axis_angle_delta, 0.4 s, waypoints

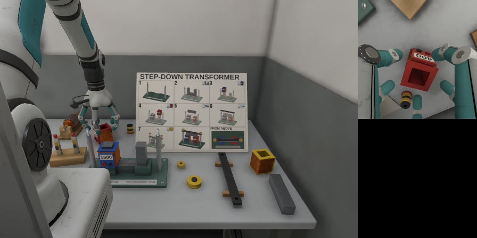R 622 62 73, 0 0 -100, 100 3 0, 83, tips 0 -50 146, 47 -16 146, 29 40 146, -29 40 146, -47 -15 146. Base. Camera -178 -231 486, 90 -1 -43, 0 -100 1

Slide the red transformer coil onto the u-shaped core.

position: 0.0 -0.1 -2.5; rotation: -0.06 -1.00 0.01 0.6; gripper: 8.3; thumb: 0.0 0.0 0.0; index: 0.0 0.0 0.0; middle: 0.0 0.0 0.0; ring: 0.0 0.0 0.0; little: 0.0 0.0 0.0
base: 0.0 0.0 0.0
